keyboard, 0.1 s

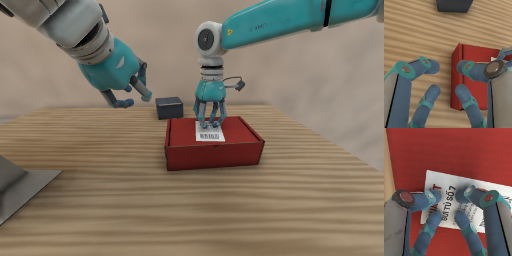R 51 189 393, 0 100 2, -56 2 -83, 27, tips 0 -20 123, 20 0 123, 0 20 123, -20 0 123. L -124 78 313, 5 66 75, 50 -66 55, 32, tips 0 23 123, 22 0 123, 0 -23 123, -22 0 123. Base. Head 0 28. Camera 1061, 0 47 88, 100 0 0

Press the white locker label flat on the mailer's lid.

R> d2 r20 z35 thumb 0 -11 -1 index 11 0 -1 middle 0 11 -1 ring -12 0 -1 L> a1 r2 z27 thumb 0 8 0 index 9 0 0 middle 0 -8 0 ring -8 0 0
